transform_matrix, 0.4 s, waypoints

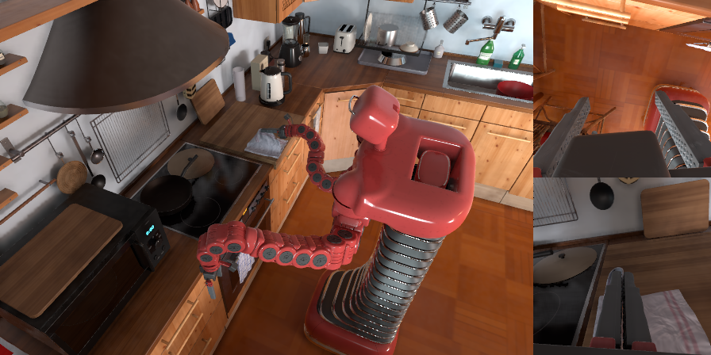R 719 -337 1049, 97 5 -22, 0 -97 -24, 2. L 493 557 1020, 1 0 -100, 27 -96 0, 80. Camera 12 1071 2206, 32 -64 -69, -91 -42 -3
right matrix: 0.225 0.000 0.974 0.719 -0.235 -0.971 0.054 -0.337 0.946 -0.241 -0.218 1.049; gripper: 0.002
left matrix: 0.962 0.272 0.006 0.493 0.272 -0.962 0.002 0.557 0.006 0.000 -1.000 1.020; gripper: 0.080

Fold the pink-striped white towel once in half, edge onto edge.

right matrix: 0.224 0.002 0.975 0.728 -0.337 -0.938 0.079 -0.378 0.915 -0.346 -0.210 1.006; gripper: 0.000
left matrix: 0.962 0.272 0.007 0.493 0.272 -0.962 0.002 0.557 0.007 0.000 -1.000 1.020
